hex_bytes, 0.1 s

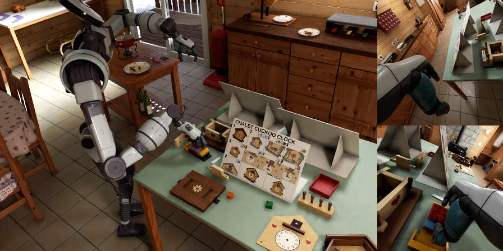R -56 1230 1540, 17 98 9, 67 -5 -74, 34, tips 23 21 137, 24 95 139, 9 56 81. L -86 943 2099, 0 100 -1, -99 0 15, 46, tips 21 -12 153, 21 -104 154, 8 -54 93. Base. Camera 1295, -5 58 82, 100 9 0

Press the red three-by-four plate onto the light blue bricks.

800800800800800800B5480380F80380A7E57F88007FA8168008008008008008009C6800800800800800800800800800800800800
